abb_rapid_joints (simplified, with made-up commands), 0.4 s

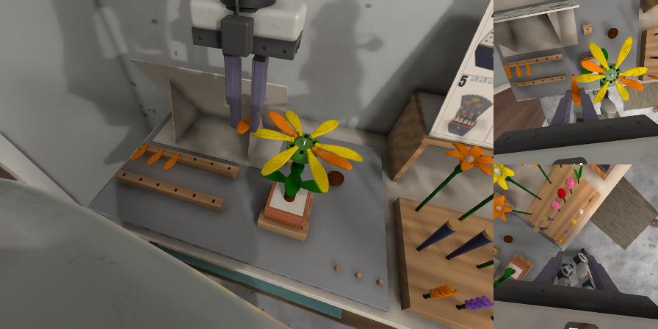R joints 133 68 -104 120 -63 104 104, 335 -300 1103, 0 0 -100, -77 -64 0, 63. L joints 123 43 -104 106 -62 94 71, 402 182 1081, -5 0 -100, 17 -99 -1, 21. Torso joints 366. Base. Head 28 50. Camera 137 36 1331, 56 30 -77, 47 -88 0
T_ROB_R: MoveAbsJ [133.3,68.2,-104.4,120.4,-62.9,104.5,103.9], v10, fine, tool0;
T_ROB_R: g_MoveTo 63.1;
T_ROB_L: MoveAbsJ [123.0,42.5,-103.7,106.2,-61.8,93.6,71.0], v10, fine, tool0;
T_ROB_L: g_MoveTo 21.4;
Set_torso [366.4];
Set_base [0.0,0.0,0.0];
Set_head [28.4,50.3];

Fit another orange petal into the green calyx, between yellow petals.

T_ROB_R: MoveAbsJ [133.2,68.2,-104.4,120.6,-63.0,104.3,103.9], v10, fine, tool0;
T_ROB_L: MoveAbsJ [122.7,27.8,-100.2,99.6,-55.2,92.2,78.5], v300, fine, tool0;
T_ROB_L: g_MoveTo 0.3;
Set_torso [367.5];
